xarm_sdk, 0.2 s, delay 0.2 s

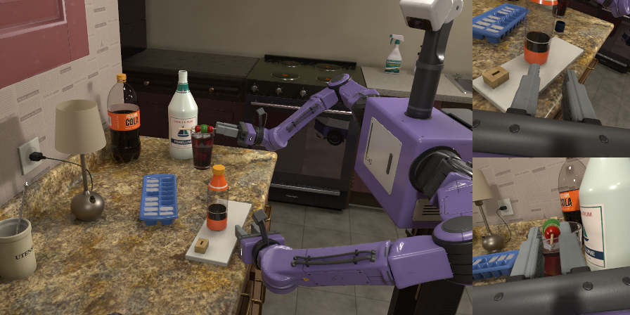R 542 -404 152, 98 4 21, 4 -100 0, 23. L 505 159 102, 21 -95 -21, -98 -22 0, 30. Base. Camera 636 1035 701, -10 -90 -42, -99 9 5
right.set_servo_cartesian([541.7, -404.0, 152.3, -0.8, -77.8, -177.1])
right.set_gripper_position(205)
left.set_servo_cartesian([505.4, 158.7, 101.9, -179.7, -77.9, -77.7])
left.set_gripper_position(268)
base.move(0.0, 0.0, 0.0)

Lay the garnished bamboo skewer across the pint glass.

right.set_servo_cartesian([531.1, -404.5, 153.1, -0.8, -78.0, -177.0])
right.set_gripper_position(274)
left.set_servo_cartesian([505.5, 158.5, 102.1, -179.8, -77.9, -77.6])
base.move(-0.2, 0.0, 0.0)
